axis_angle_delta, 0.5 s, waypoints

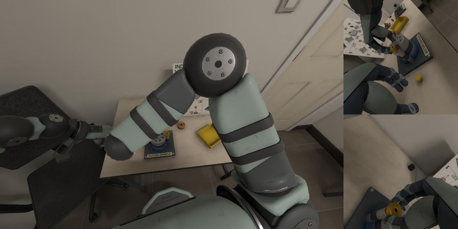R 400 11 105, 0 0 -100, 91 -40 0, 18, tips 13 22 104, 20 52 105, 5 53 105, -8 36 47. L 402 164 110, -1 0 -100, -18 98 0, 31, tips 13 -17 104, 20 -61 106, 5 -61 105, -8 -33 55. Base. Head -16 51. Camera 127 -20 561, 61 -18 -78, -28 -96 0

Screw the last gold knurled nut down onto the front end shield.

right position: -0.1 0.1 0.1; rotation: 0.00 -0.05 -1.00 9.4; gripper: 0.3; thumb: 0.5 1.1 -0.3; index: -0.2 -0.8 -0.3; middle: 0.0 -0.5 -0.2; ring: 0.0 -0.1 0.1
left position: 0.0 0.0 0.0; gripper: 3.1; thumb: 0.0 0.0 0.0; index: 0.0 0.0 0.0; middle: 0.0 0.0 0.0; ring: 0.0 0.0 0.0
